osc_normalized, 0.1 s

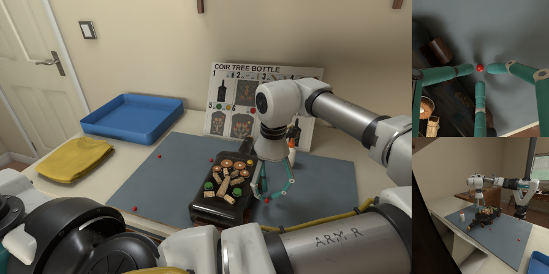R 501 -243 44, 0 0 -100, -80 -59 0, 22, tips 0 -17 200, 15 9 199, -15 9 200. Camera 5 -362 576, 71 44 -55, 48 -87 -7

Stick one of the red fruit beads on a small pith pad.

[0.001, 0.001, -0.032, 0.000, 0.000, 0.000, 0.75, 0.000, 0.000, 0.000, 0.000, 0.000, 0.000, 0.000, 0.000, 0.000]
